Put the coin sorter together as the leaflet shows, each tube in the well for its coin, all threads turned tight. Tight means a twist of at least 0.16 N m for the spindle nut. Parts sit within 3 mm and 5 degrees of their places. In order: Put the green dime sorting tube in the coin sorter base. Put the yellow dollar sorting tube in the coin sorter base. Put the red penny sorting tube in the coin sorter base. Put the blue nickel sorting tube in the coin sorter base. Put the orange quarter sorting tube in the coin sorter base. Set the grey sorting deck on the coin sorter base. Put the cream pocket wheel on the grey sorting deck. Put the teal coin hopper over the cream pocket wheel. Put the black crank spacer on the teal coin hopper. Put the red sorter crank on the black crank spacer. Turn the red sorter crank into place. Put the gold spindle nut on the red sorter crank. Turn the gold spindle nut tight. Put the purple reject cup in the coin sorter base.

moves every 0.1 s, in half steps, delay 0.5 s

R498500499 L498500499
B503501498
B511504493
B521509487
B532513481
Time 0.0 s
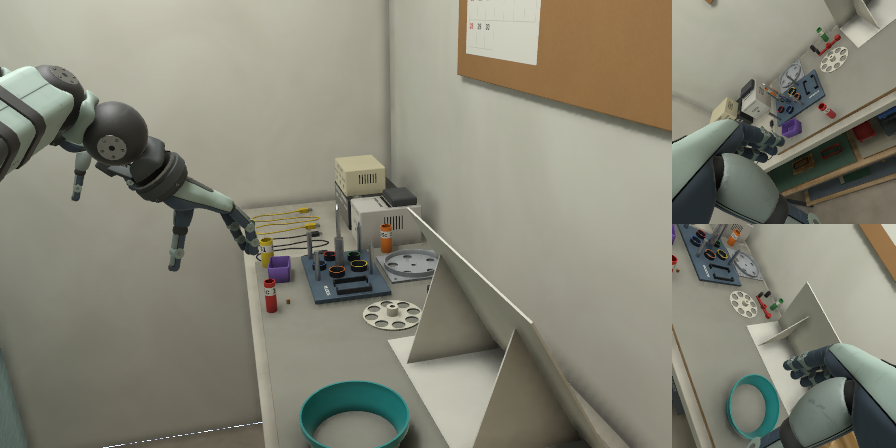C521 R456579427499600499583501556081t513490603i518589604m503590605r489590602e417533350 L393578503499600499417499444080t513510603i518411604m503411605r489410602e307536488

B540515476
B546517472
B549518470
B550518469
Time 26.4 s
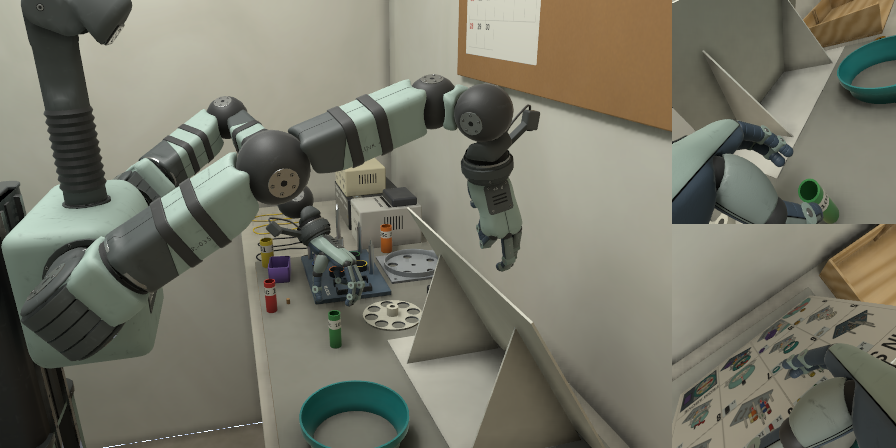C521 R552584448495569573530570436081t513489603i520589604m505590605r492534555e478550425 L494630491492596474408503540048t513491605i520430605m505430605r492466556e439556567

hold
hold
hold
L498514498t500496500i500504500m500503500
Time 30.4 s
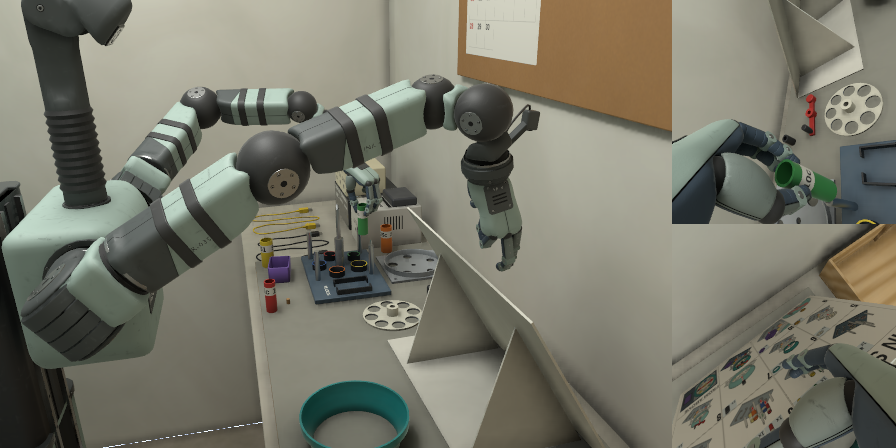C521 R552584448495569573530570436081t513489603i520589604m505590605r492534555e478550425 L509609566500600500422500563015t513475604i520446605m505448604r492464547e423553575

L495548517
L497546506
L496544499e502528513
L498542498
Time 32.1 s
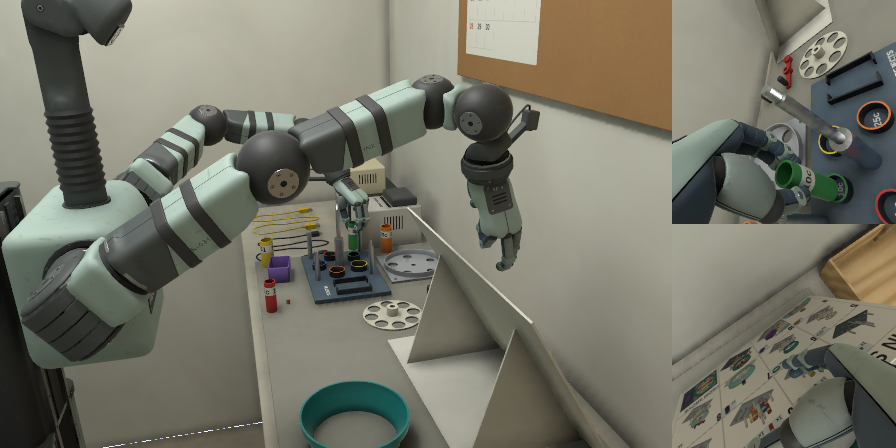C521 R552584448495569573530570436081t513489603i520589604m505590605r492534555e478550425 L504631583500600500425500566015t512475604i520446605m506447605r492463546e424564579

hold
L498508500494500497500
L498516500491500494500t503486496m499505498
L496522499
L498522498
L498522498
L498520498
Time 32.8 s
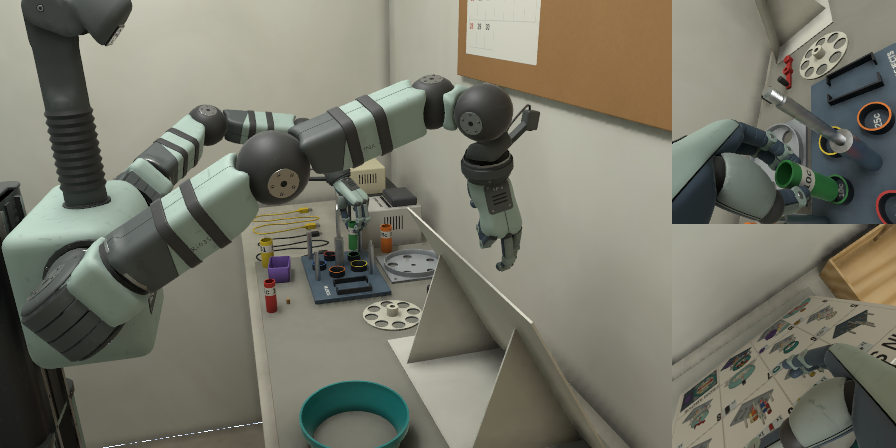C521 R552584448495569573530570436081t513489603i520589604m505590605r492534555e478550425 L505631583500600499425501566015t512475604i520446605m506447605r492463546e424565580

L498512498
hold
hold
hold
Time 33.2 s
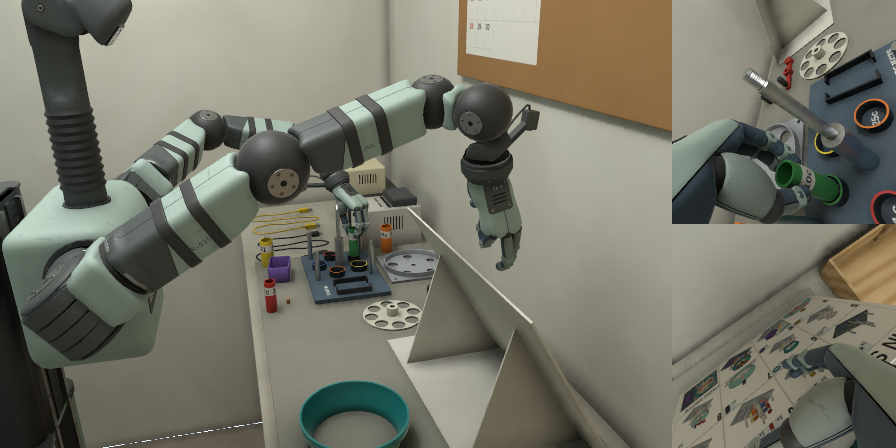C521 R552584448495569573530570436081t513489603i520589604m505590605r492534555e478550425 L504636583502600496425504566015t513475604i520446605m505447605r492463546e424568581

Lt501493498i499505498m500502499
Lt499500500i500501500m500501500
Lt500501500i500499500m500499500
Li500499500
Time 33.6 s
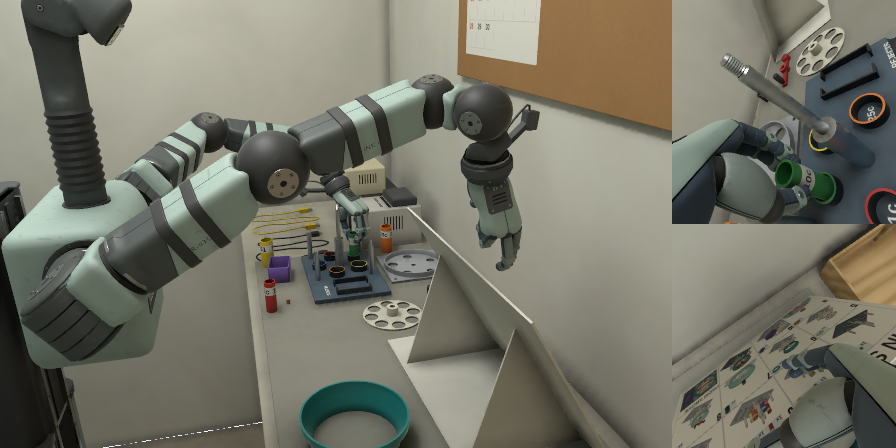C521 R552584448495569573530570436081t513489603i520589604m505590605r492534555e478550425 L504637583502600496425504566015t513475604i520446605m505448605r492463546e424569581

Lt501500500i500499500m500498500
Lt500501500i500499500
Lt500505500i500495500m500495500
Lt500509500i500491500m500491500r500501504
Lt500511500i500489500m500489500
Lt500510500i499490500m500489500r500501504
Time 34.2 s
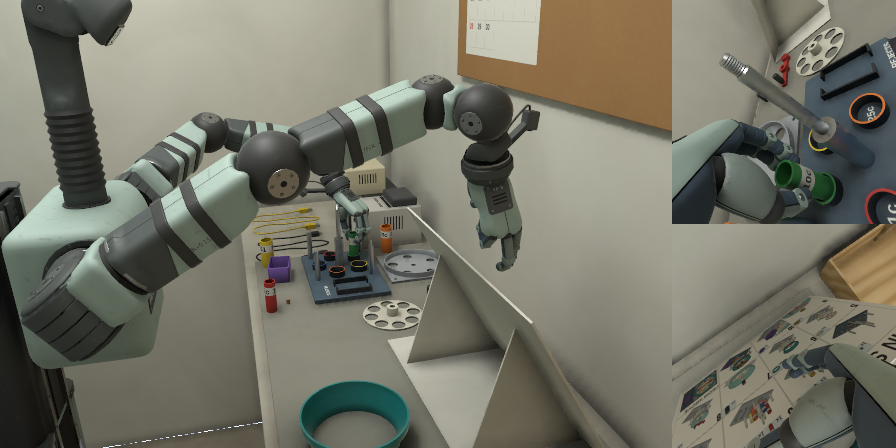C521 R552584448495569573530570436081t513489603i520589604m505590605r492534555e478550425 L504638583502600496425504566019t513477604i521445605m505446605r492463546e424569581

Lr500501504
Lr500501504
Lr500501504
hold
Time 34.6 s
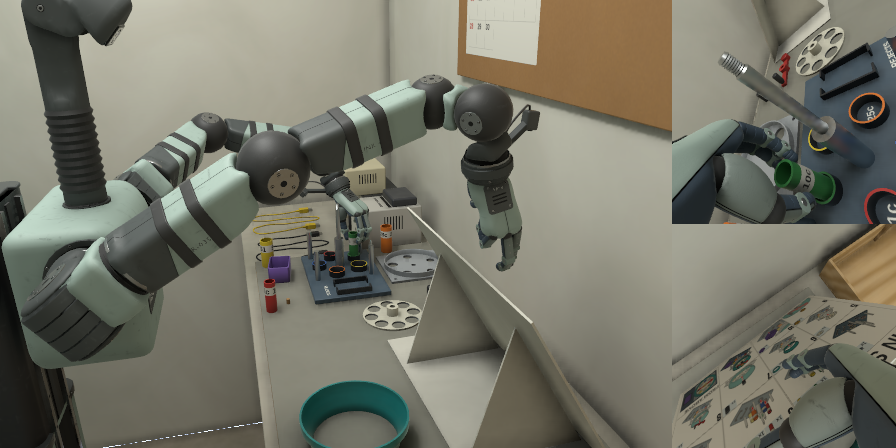C521 R552584448495569573530570436081t513489603i520589604m505590605r492534555e478550425 L504638583502600496425504566035t513485604i521436605m505437605r492464549e424569581

hold
hold
hold
hold
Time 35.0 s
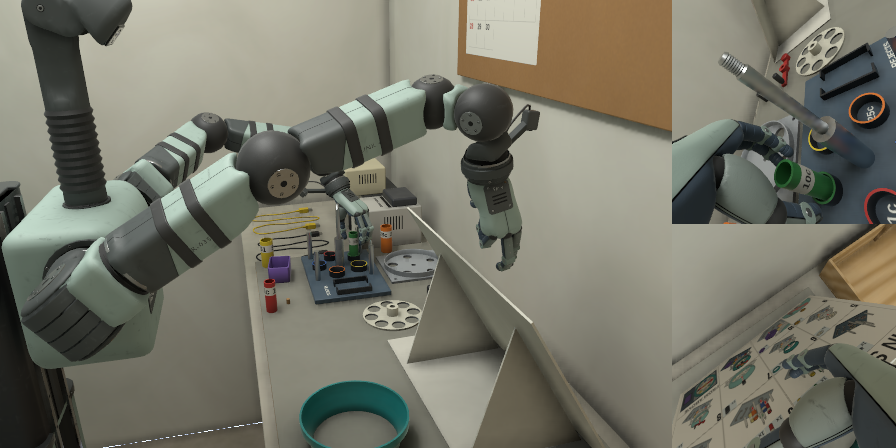C521 R552584448495569573530570436081t513489603i520589604m505590605r492534555e478550425 L504638583502600496425504566048t512491604i520430605m505430605r492466554e424569581

L498486500
L498460500
L496438497
L497428495
L498426489500496500500
L501422482500488500500
L501422470502480502500
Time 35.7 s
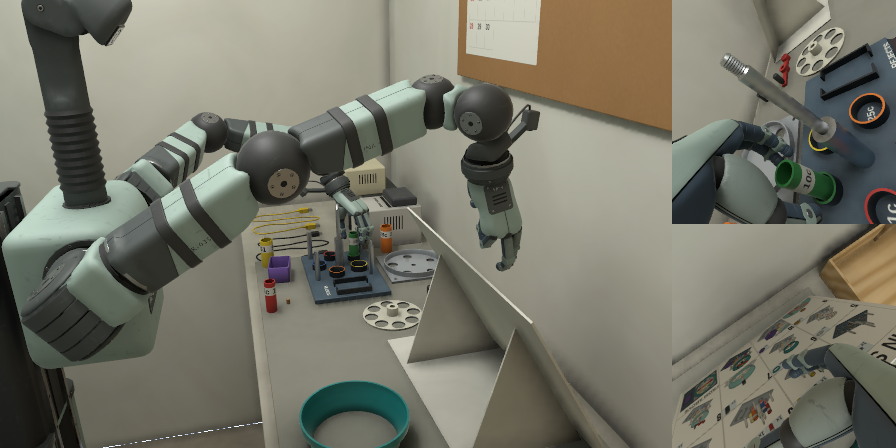C521 R553584448495569573530570436081t513489603i520589604m505590605r492534555e478550425 L504634583502600496425504566048t512491604i520430605m505430605r492466555e423567581

L501424458502472502500
L503428450502468502500e481476495
L505434448504468503500
L505438450504468503500
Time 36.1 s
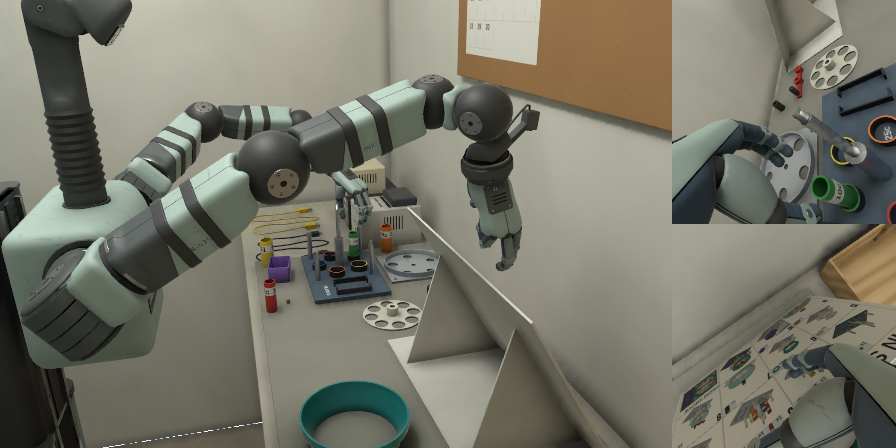C521 R552584448495569573530570436081t513489603i520589604m505590605r492534555e478550425 L504620582502600496424504564048t512491604i520430605m505430605r492466555e421560579

L505440450502466500500
L503464460502472500500
L501504474502484502500
L500526490
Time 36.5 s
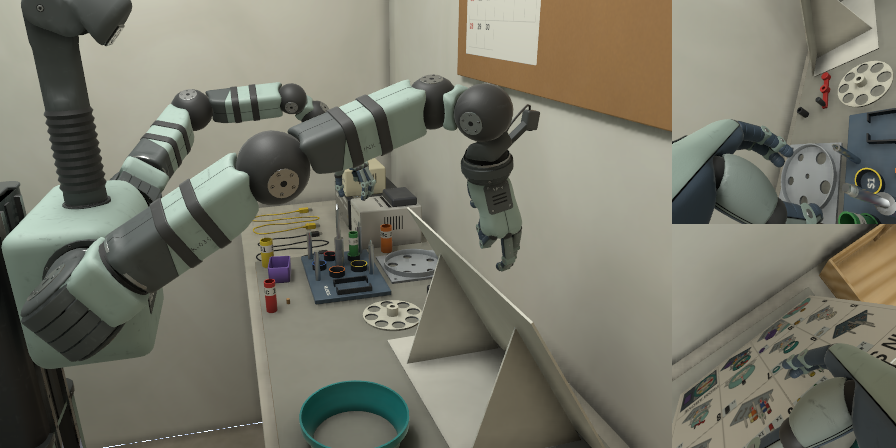C521 R552584448495569573530570436081t513489603i520589604m505590605r492534555e478550425 L505604573501600498412502547048t512491604i520430605m505430605r492466555e416553577

L498518498
hold
L496500497500500498500
L498500498
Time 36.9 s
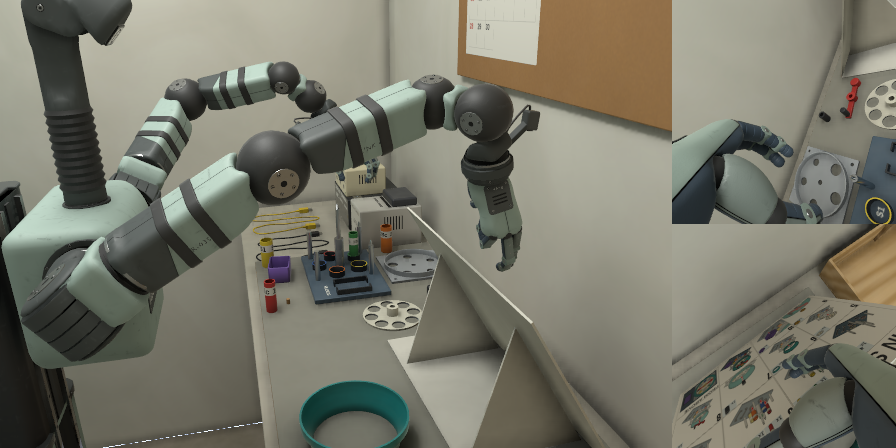C521 R552584448495569573530570436081t513489603i520589604m505590605r492534555e478550425 L507594564500600500404500527048t512491604i520430605m505430605r492466555e416549574

hold
hold
hold
B500504500
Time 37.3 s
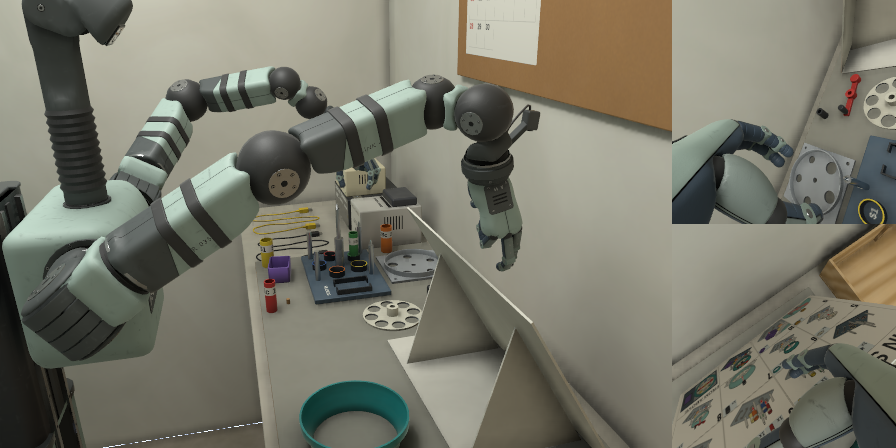C521 R552584448495569573530570436081t513489603i520589604m505590605r492534555e478550425 L507598564500600500403500526048t512491604i520430605m505430605r492466555e416550575

B500512500
B500520500
B500528500
B500536501
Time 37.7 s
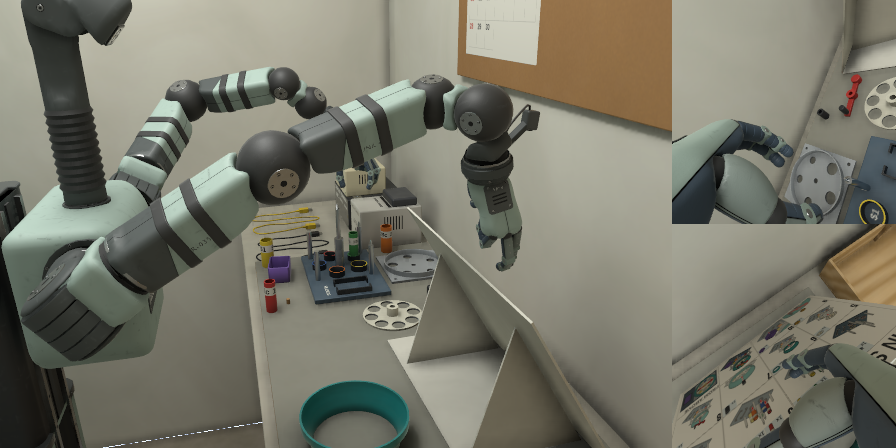C521 R552584448495569573530570436081t513489603i520589604m505590605r492534555e478550425 L507598563500600500403500526048t512491604i520430605m505430605r492466555e416550575

B500543500
B500548500
B500553500
B500557501
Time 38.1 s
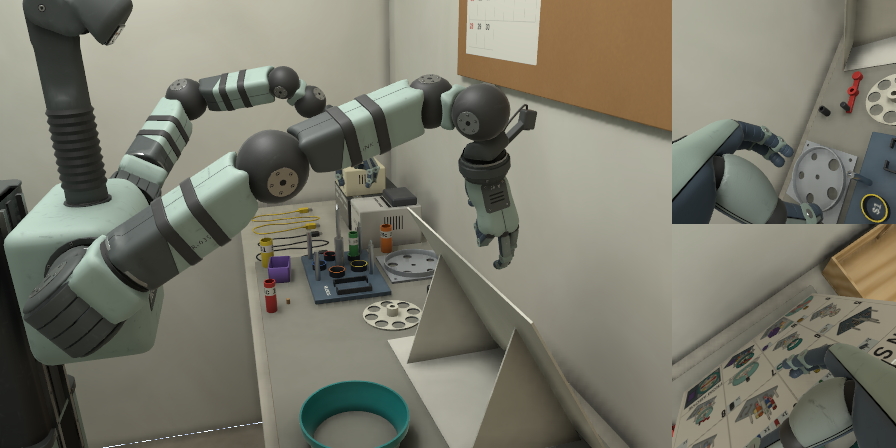C521 R551585453495568573530571436081t513489603i520589604m505590605r492534555e477550432 L506598569500600501403500526048t512491604i520430605m505430605r492466555e414550583

B500560501
B500561501
B500561500
B499561500
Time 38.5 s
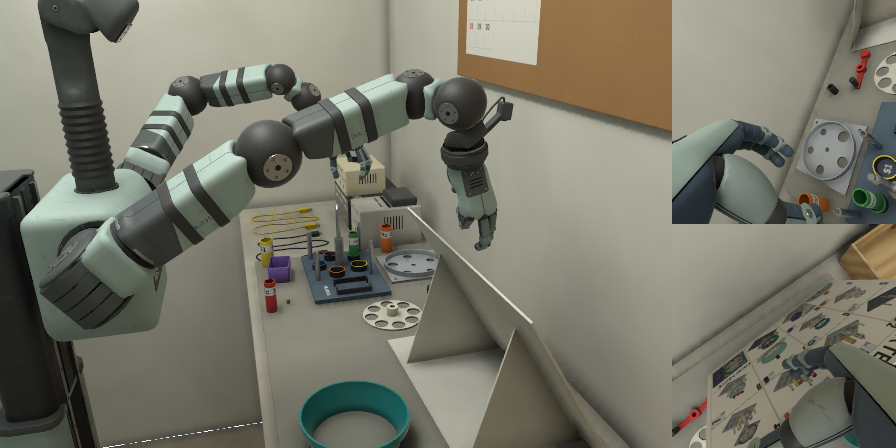C521 R548584473495569573530570436081t513489603i520589604m505590605r492534555e473550453 L502598588500600500403500525048t512491604i520430605m505430605r492466555e410550603

B499560500
B500557501
B500553501
B500548501
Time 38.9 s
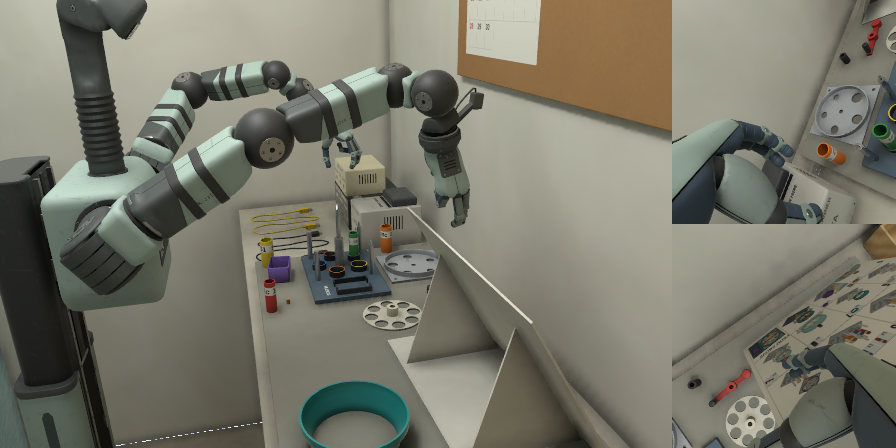C521 R543584499494569573530570436081t513489603i520589604m505590605r492534555e469550479 L497598615500600500403500525048t512491604i520430605m505430605r492466555e405550629

B500543500
B500536500
B500528500
B500521500
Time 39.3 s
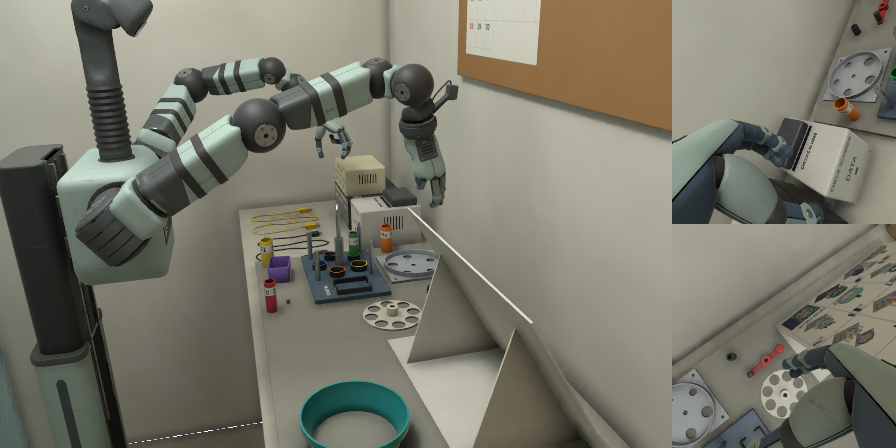C521 R538584525494569572531570436081t513489603i520589604m505590605r492534555e464550504 L492598640500600500403500525048t512491604i520430605m505430605r492466555e400550654

B500513500
hold
hold
hold
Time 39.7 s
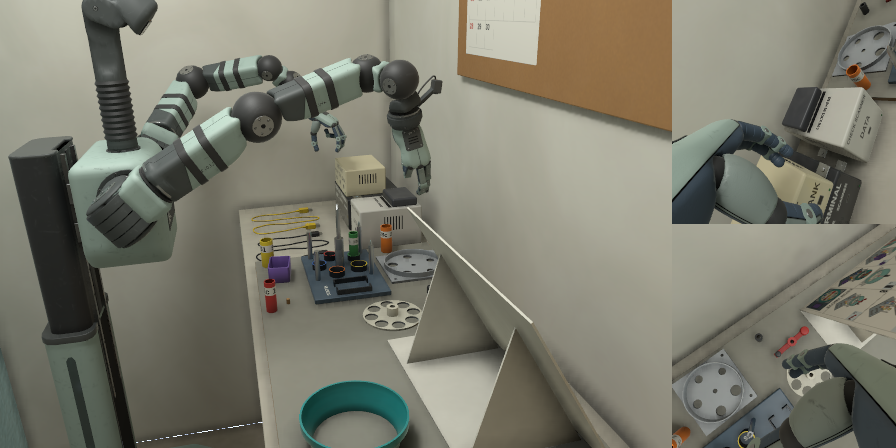C521 R535584542494569572531570436081t513489603i520589604m505590605r492534555e461550520 L489598658500600500403500525048t512491604i520430605m505430605r492466555e397550670

hold
hold
hold
hold
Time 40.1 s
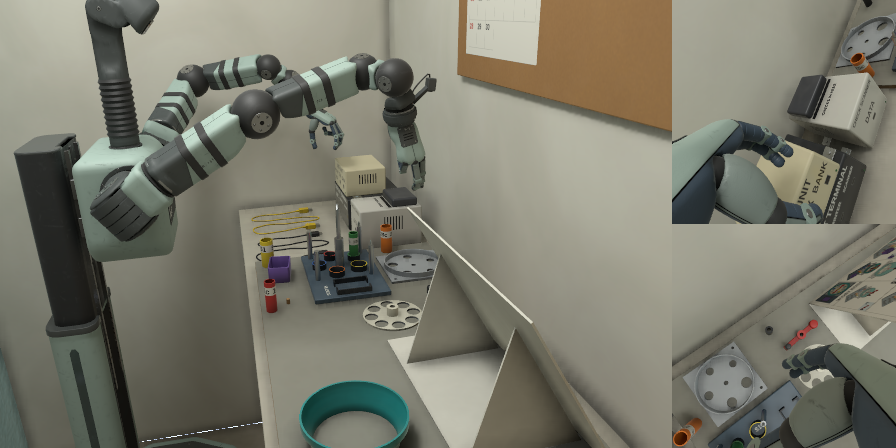C521 R534584547494569572531570436081t513489603i520589604m505590605r492534555e460550523 L488598662500600500403500525048t512491604i520430605m505430605r492466555e397550673

hold
R481508503499488494500t500502501i500495501m500498500
R460516507498476489500t500505501i500492501m500494500e486468465
R450518509496472489500t500508501i500490501m500491500e487464435
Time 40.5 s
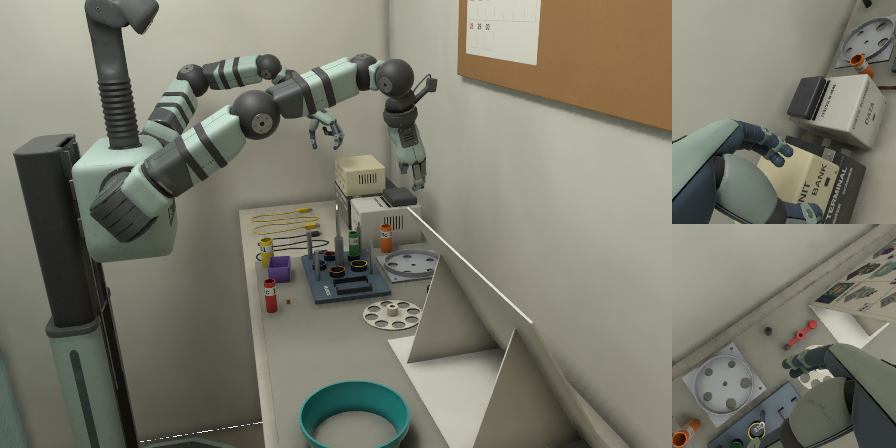C521 R534584546494569572531570436081t513489603i520589604m505590605r492534555e460550523 L488598662500600500403500525048t512491604i520430605m505430605r492466555e397550673

R448516507494470489500t500510501m500490500e489472413
R450512509494468487500t500505500i500496500m500490500e486480406
R449512513495468483500t500504500i500496500m500495500e483484414
R447514515495468483500t500504500m500496500e479486427
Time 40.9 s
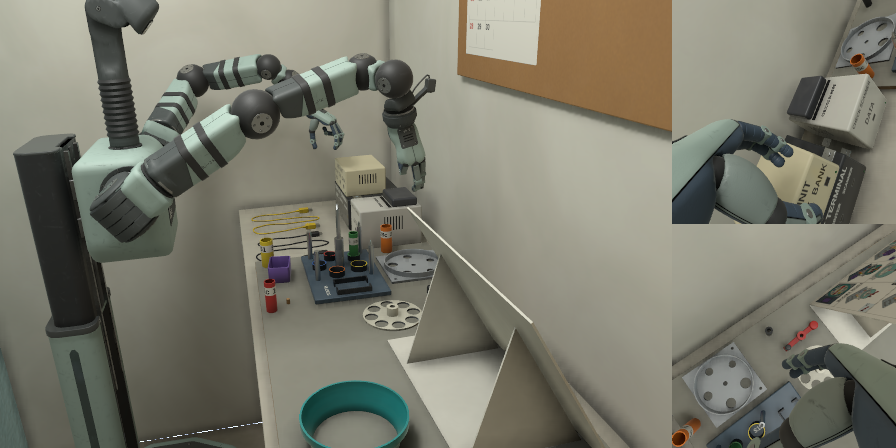C521 R531586547491569572539569438081t513492604i520584605m505587605r492534555e459547519 L488598662500600500403500525048t512491604i520430605m505430605r492466555e397550673

R445516514495466485500t500503500i500499500e480490442
R445518514494466487500t500513500i500495500m500493499r500500499e485496450
R445520514496468487500t500502500i500499500m500499500r500499500e487500457
R447518513496468487500t500507500i500497500m500498500r500499500
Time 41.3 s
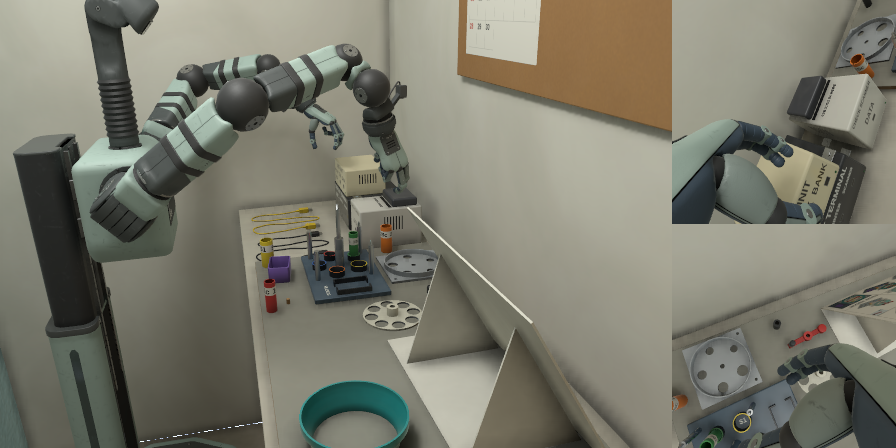C521 R520589549482574565559561447063t513500605i520576606m505576605r492534555e456542500 L488598662500600500403500525048t512491604i520430605m505430605r492466555e397550673

R447518513495466485500t500496500i500501500m500503501r500500501
R445518512495466485500m500502500
R445516512494468487500
R445516512494468487500
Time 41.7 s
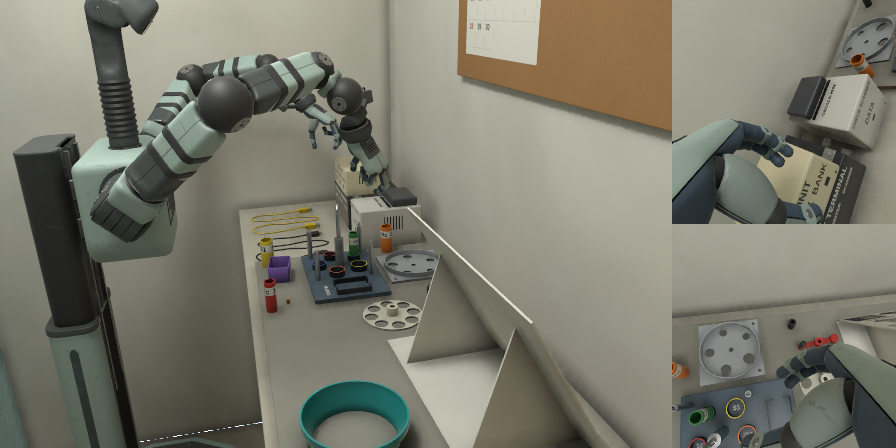C521 R508593552476578557577552462050t513509605i520572606m505571605r492534555e452540488 L488598662500600500403500525048t512491604i520430605m505430605r492466555e397550673

R447518513497468485500
R447518513497466485500
R445518512494466487500
R447518513494468487500
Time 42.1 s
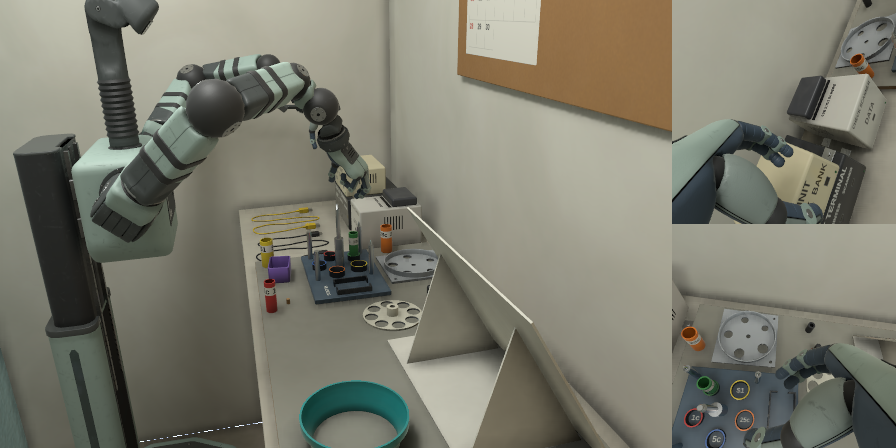C521 R498596555472583549588543478054t513506605i520573606m505573605r492534556e449540482 L488598662500600500403500525048t512491604i520430605m505430605r492466555e397550673

R449518515495468485500
R450520517497468485500
R452522520496468487500e506504503
R453524522494466487500e508504510
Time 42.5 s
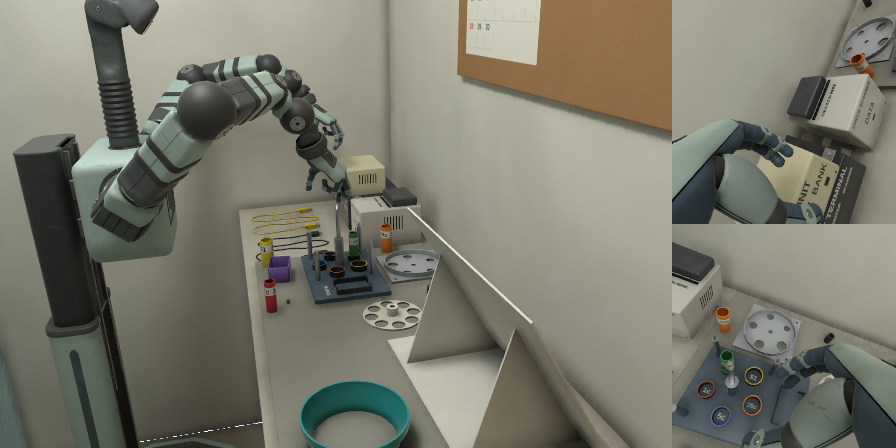C521 R485601557470588537595531503056t513505605i520573606m505574605r492534556e447540478 L488598662500600500403500525048t512491604i520430605m505430605r492466555e397550673

R457524525495466485500e509500516
R459526525495468485500
R461526527497468485500
R462528530496468487500
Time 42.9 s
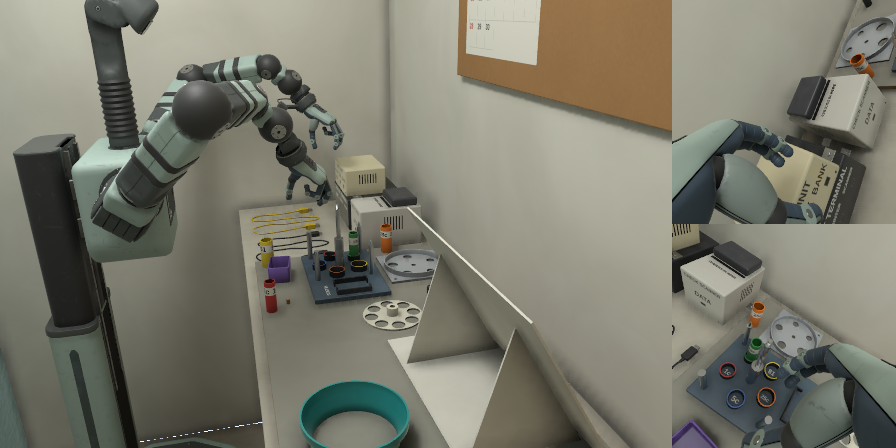C521 R474605561472592527595521525056t513505605i520573606m505574605r492534556e447540478 L488598662500600500403500525048t512491604i520430605m505430605r492466555e397550673

R464530532494468487500
R465532534495468485500
R469534535495466485500
R469534535497466485500
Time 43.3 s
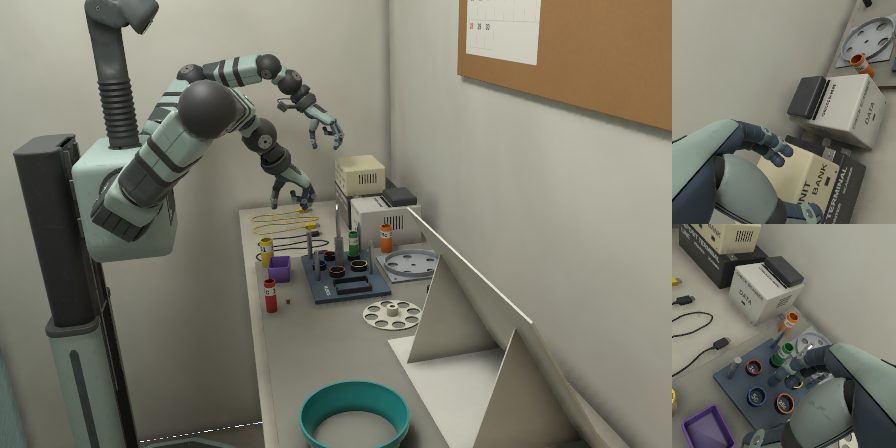C521 R467610566477596517588513545056t513505605i520573606m505574605r492534556e449540482 L488598662500600500403500525048t512491604i520430605m505430605r492466555e397550673

R471534535497468485500
R471534537495468485500
R471534537495468485500
R472536534496472487500e519520550
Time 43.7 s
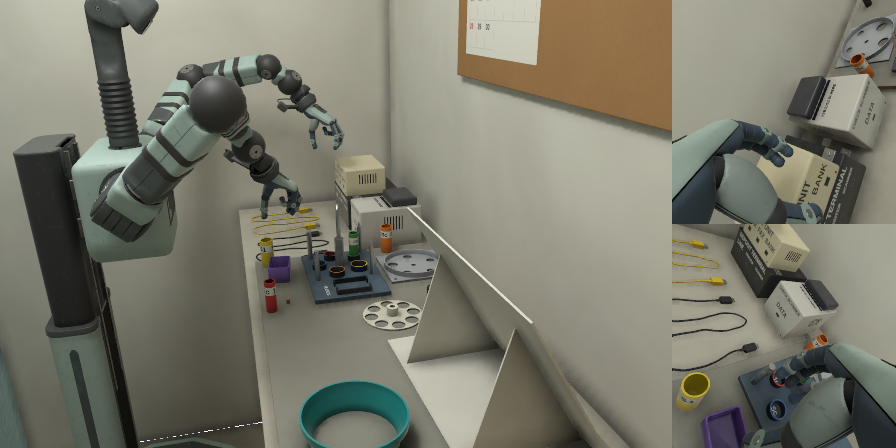C521 R459618574485599508574506567056t513505605i520573606m505574605r492534556e452539491 L488598662500600500403500525048t512491604i520430605m505430605r492466555e397550673

R479542525497478491500
R487536514499486494500
hold
R496502499500498500500
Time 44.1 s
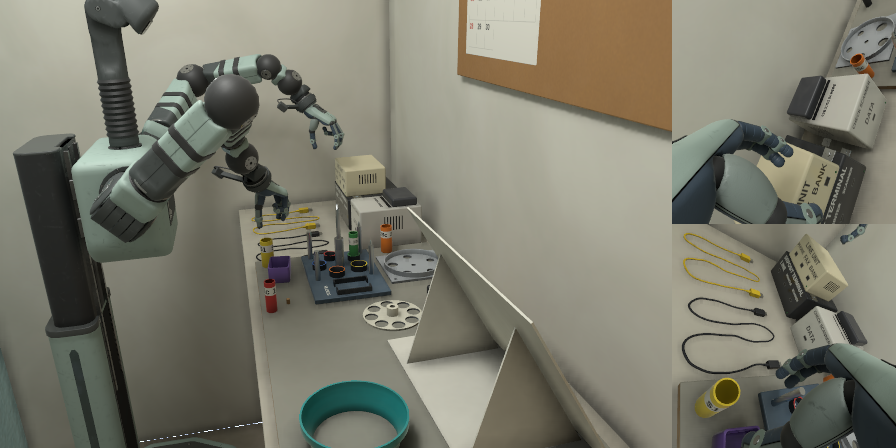C521 R453625582495600502555501583056t513505605i520573606m505574605r492534556e456541503 L488598662500600500403500525048t512491604i520430605m505430605r492466555e397550673

hold
hold
R500514498t500502500i500498500m500497500
R503524496t500506500i500494500m500493500
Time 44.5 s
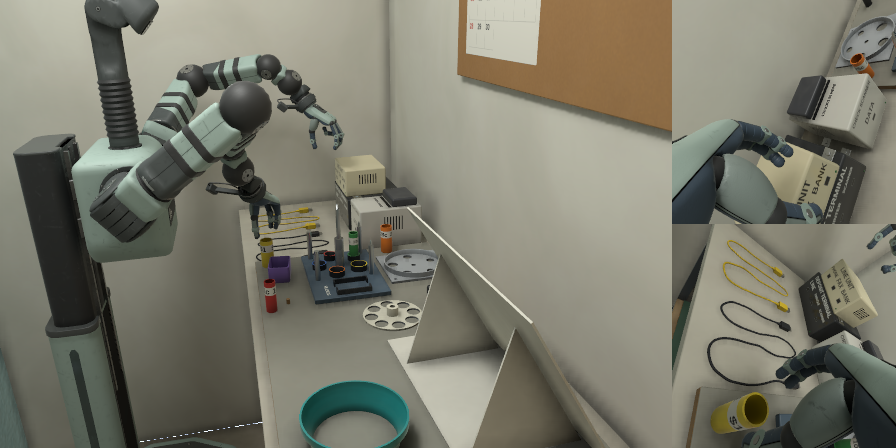C521 R451632586500600500546500589056t513505605i520573606m505574605r492534556e459545510 L488598662500600500403500525048t512491604i520430605m505430605r492466555e397550673

R503528496t500509500i500491500m500490500
R500530498t500511500i500490500m500489500
R498530498t500510500i500489500m500489500
R498526498t500510500i500492500m500490500
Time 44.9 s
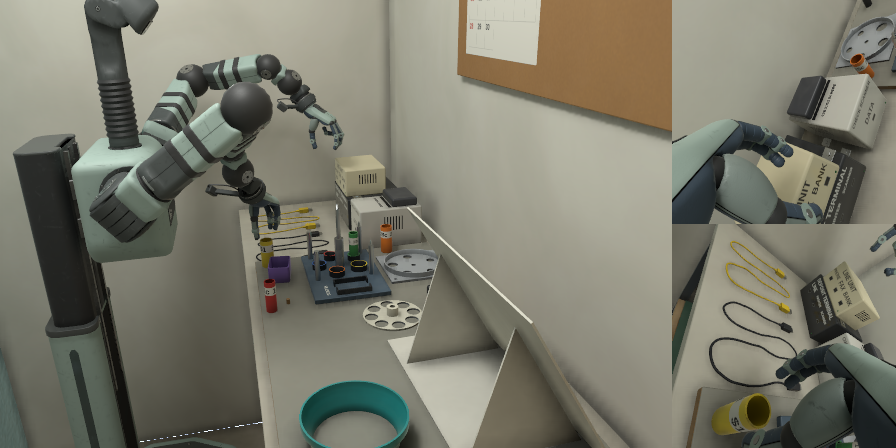C521 R451633586500600500545500589055t513505605i520573606m505573605r492534556e459546510 L488598662500600500403500525048t512491604i520430605m505430605r492466555e397550673

R498516498t500506500i500494500m500495500
Rt500502499i500497499m500500499
Rt501509497i499495498m500498498r500500498
Rt501516496i499493498m500495498
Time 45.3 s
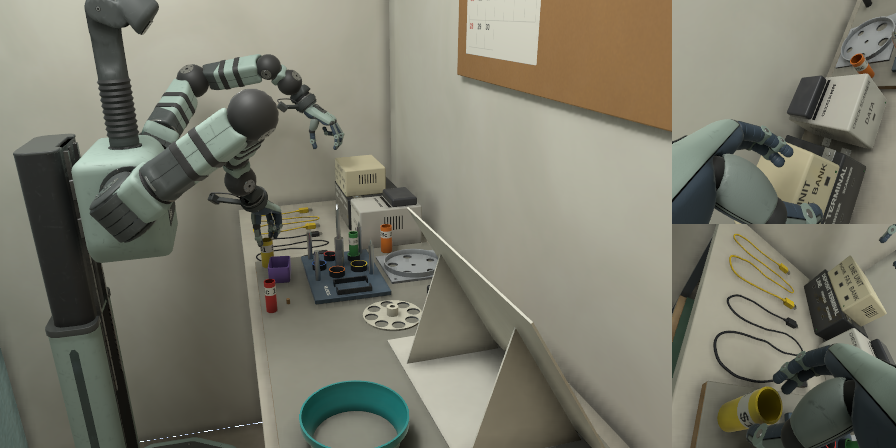C521 R451638586500600500545500589035t513515605i520563606m505562605r492534556e462550512 L488598662500600500403500525048t512491604i520430605m505430605r492466555e397550673

Rt502517495i499491498m500494498r500500497
Ri499490498m500493498
Rt502516496r500500498
Rr500500498
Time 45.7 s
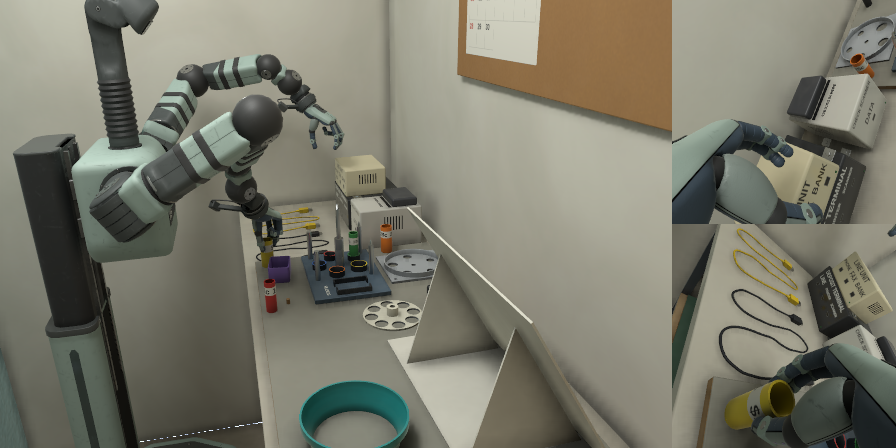C521 R451641585500600500545500589026t513518605i520557606m505556605r492534556e463551512 L488598662500600500403500525048t512491604i520430605m505430605r492466555e397550673

Rr500500498
R498496498
R503470494r500500498
R510440488500502500500
R525420476500506500500
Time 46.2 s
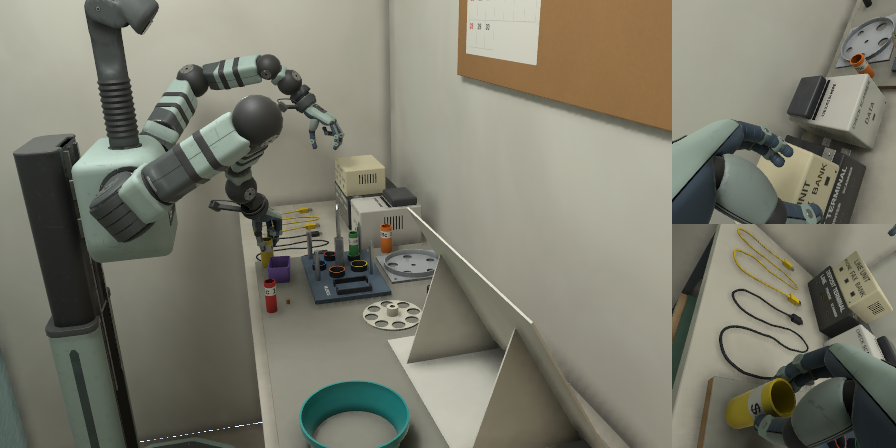C521 R451641586500600500545500589023t513520604i520557606m505555604r492534552e463551512 L488598662500600500403500525048t512491604i520430605m505430605r492466555e397550673

R537414466500508500500r500501498e471466426
R546412461500508500500
R548414460500508500500
R548414460500508498500
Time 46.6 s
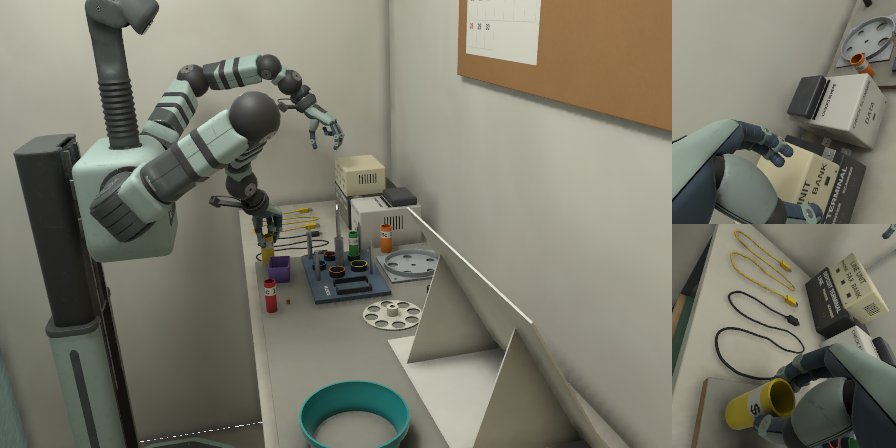C521 R453634584500600500546500589023t513520604i520557606m505555605r492534549e460547508 L488598662500600500403500525048t512491604i520430605m505430605r492466555e397550673

R546412461500508498500r500501499
R546412461500508500500
R548416462500510500500
R557422466500510500500e482494478
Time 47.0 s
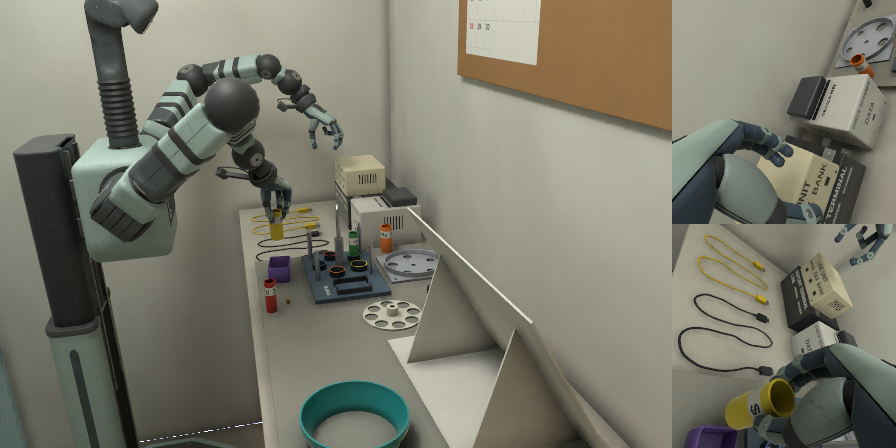C521 R462616577499600500551500586023t513520604i520557606m505555605r492535548e453540492 L488598662500600500403500525048t512491604i520430605m505430605r492466555e397550673

R568434470498510500500
R582466482498510500500
R594498497500510500500
R590526506500510500500
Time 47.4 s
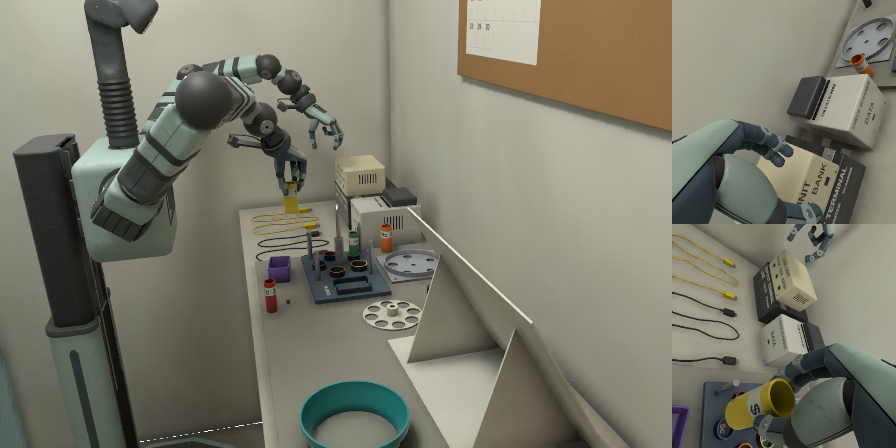C521 R473597569500600501557500582023t513520604i520557606m505555605r492536547e445536481 L488598662500600500403500525048t512491604i520430605m505430605r492466555e397550673

R581544511500508498500
R561554509500506498500
R543558508500504498500
R526558505
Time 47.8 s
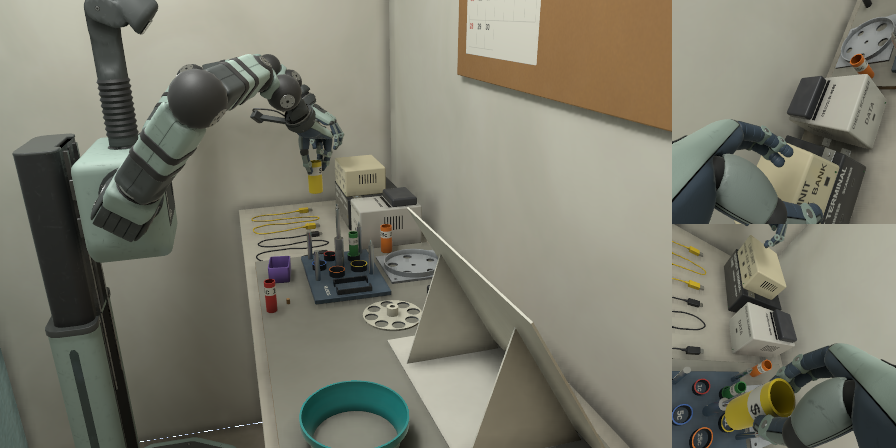C521 R493589565499600500563500577023t513520604i520557606m505555605r492536547e446537483 L488598662500600500403500525048t512491604i520430605m505430605r492466555e397550673

R514556502500502500500e526530505
R506550501
R502546498
R500544498500500498500
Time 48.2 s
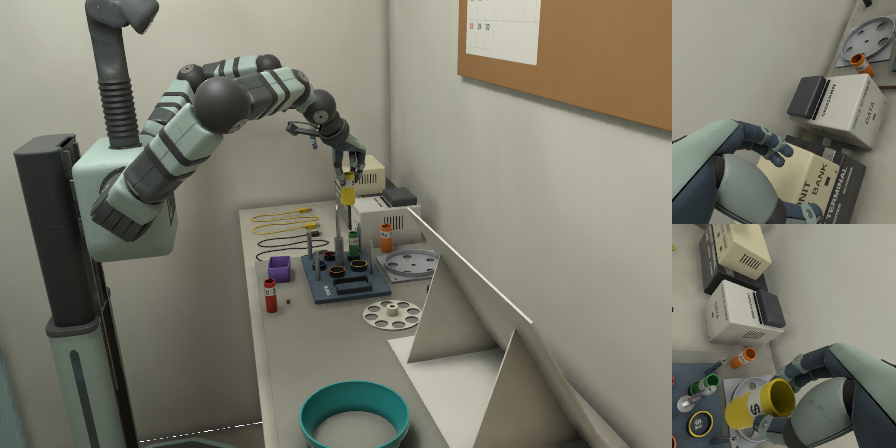C521 R506601567500600500566500575023t513520604i520557606m505555605r492536547e454541490 L488598662500600500403500525048t512491604i520430605m505430605r492466555e397550673

R498544498
R498544500
R498546500t503516496i498489497
R498544500
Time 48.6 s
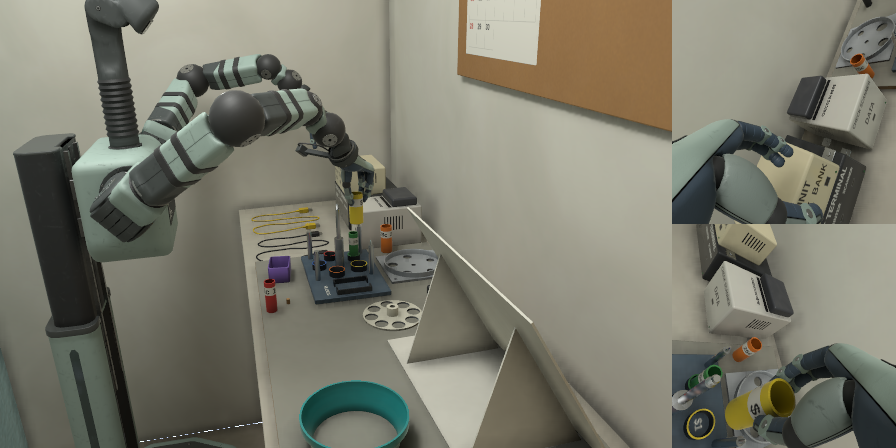C521 R507611568499600500567501574023t513520604i520557606m505555605r492536547e458547490 L488598662500600500403500525048t512491604i520430605m505430605r492466555e397550673

R498544498
R498544498
R498540498
R498524500
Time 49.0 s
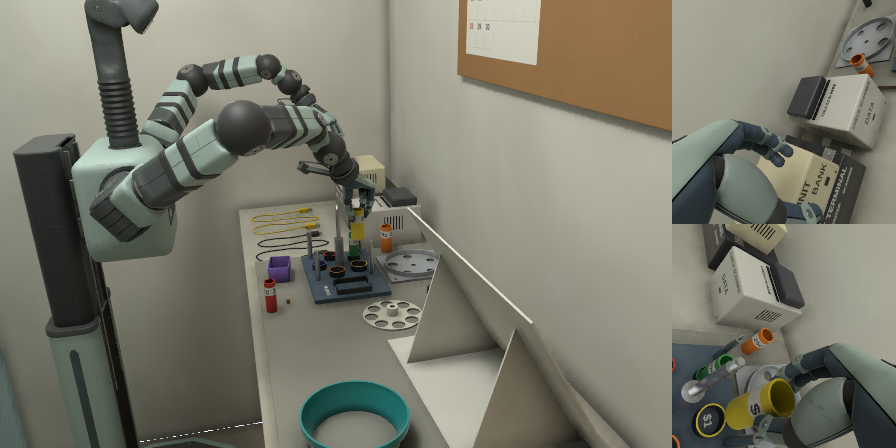C521 R507622568500600500567500575023t513520604i520557606m505555604r492536547e461551490 L488598662500600500403500525048t512491604i520430605m505430605r492466555e397550673

hold
hold
Rt500517496i499489497m500495499
R498502498
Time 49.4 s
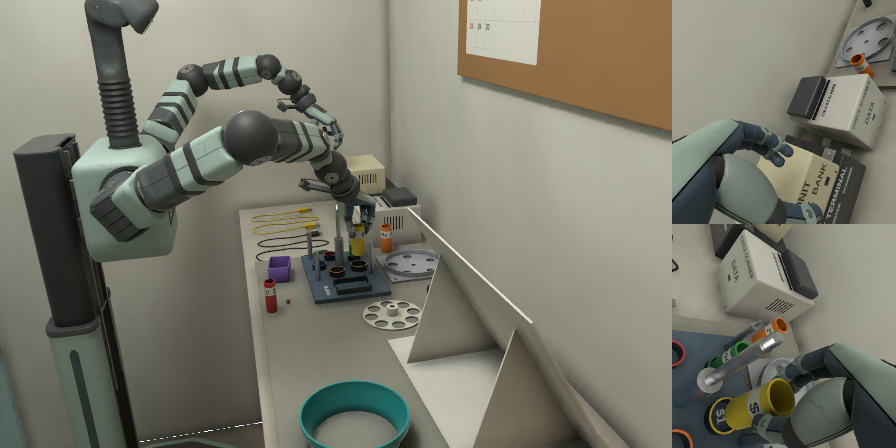C521 R507630568500600500567500574023t514520604i519557606m505555604r492536547e463555491 L488598662500600500403500525048t512491604i520430605m505430605r492466555e397550673

R498508498504500501500
R499516496508500501500
R499520496
R498522498e507522493
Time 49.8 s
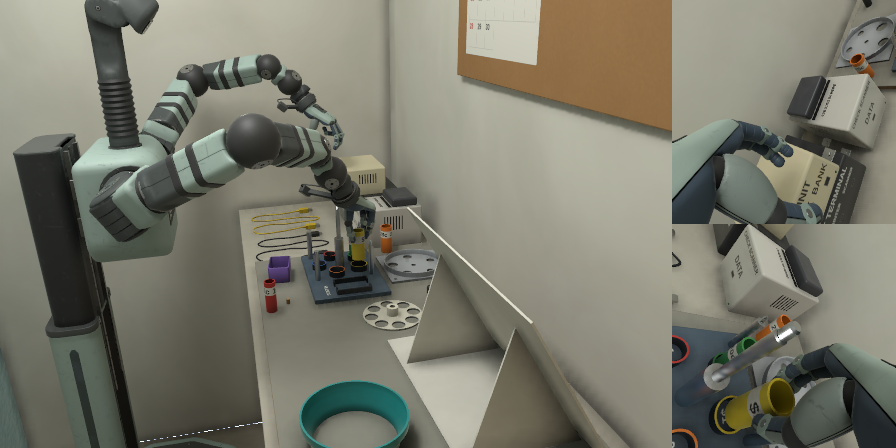C521 R507631568500600500567500575023t514520604i520557606m505555605r492536547e463556491 L488598662500600500403500525048t512491604i520430605m505430605r492466555e397550673

R498522502e508520499
R500522500
R498514500
hold
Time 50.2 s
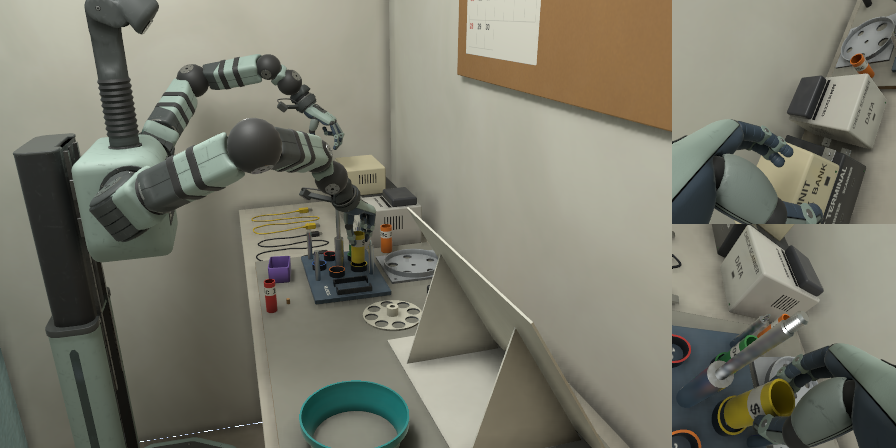C521 R507634567499600503567498574023t513520605i520557606m505555605r492536547e464558489 L488598662500600500403500525048t512491604i520430605m505430605r492466555e397550673

hold
hold
Rt501512497i499492498m500495498 L489510459498504502500
Rt500504499i500497499m500498499 L480518417496508501500
